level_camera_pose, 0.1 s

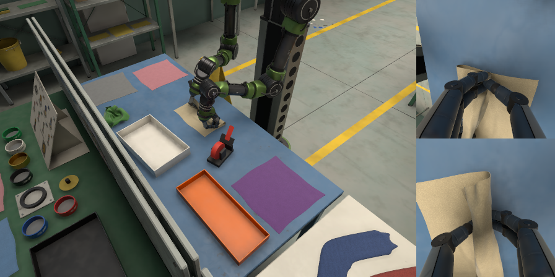R -85 925 1150, 0 100 0, 80 0 60, 14, tips 0 -15 143, 12 15 145, -12 17 146. L -1 923 983, 29 93 23, -72 38 -58, 0, tips 0 4 146, 12 -4 147, -12 -3 147. Base. Camera 944, -2 72 69, 100 3 0
R479731538500600500580500560014t500500500i500500500m500500500 L500731496529593523428538442000t500500500i500500500m500500500 B500500500

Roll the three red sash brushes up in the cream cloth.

R479732538500600500580500560001t500506498i500496499m500493498 Lt500483491i500514493m500514493
